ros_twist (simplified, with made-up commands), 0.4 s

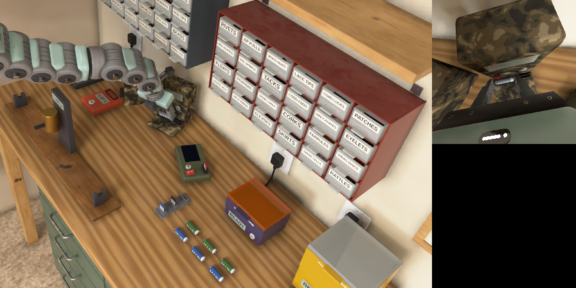R 726 -58 37, 43 17 -88, 35 -94 -1, 54. Camera -26 -1030 1052, 54 50 -68, 75 -65 12

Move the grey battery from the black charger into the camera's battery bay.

twist: {linear: {x: -0.004, y: -0.002, z: 0.013}, angular: {x: 0.00, y: 0.00, z: 0.00}}
gripper: {position: 0.031}
